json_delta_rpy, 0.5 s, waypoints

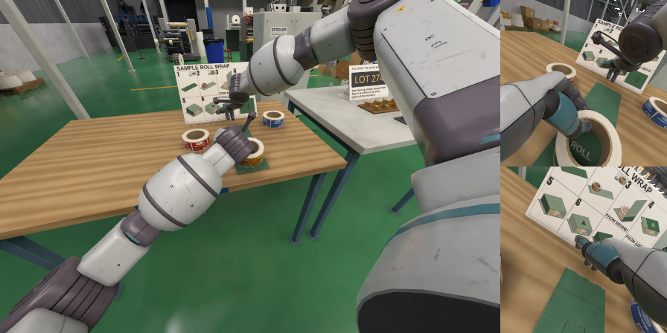R 929 -492 28, 7 -3 -100, 91 -40 8, 0, tips 83 118 98, 33 101 130, 7 105 138. L 723 -382 57, 24 -69 -68, -94 -33 0, 15, tips 21 -37 153, 30 -70 155, 6 -74 154. Camera 244 -54 436, 58 -48 -66, -63 -77 0

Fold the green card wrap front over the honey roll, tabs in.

{"right": {"position": {"x": -7.4, "y": 6.4, "z": -20.7}, "thumb": {"thumb_x": 0.0, "thumb_y": -0.1, "thumb_z": 0.0}, "index": {"index_x": 0.1, "index_y": 0.0, "index_z": 0.4}, "middle": {"middle_x": -0.2, "middle_y": 0.1, "middle_z": 0.9}}, "left": {"position": {"x": -1.4, "y": 1.6, "z": -16.2}, "rotation": {"roll": 4.0, "pitch": 6.2, "yaw": 0.3}, "grip": 0.00, "thumb": {"thumb_x": 7.3, "thumb_y": -30.4, "thumb_z": -10.3}, "index": {"index_x": -0.4, "index_y": 18.8, "index_z": -8.1}, "middle": {"middle_x": 0.5, "middle_y": 8.1, "middle_z": -3.3}}}
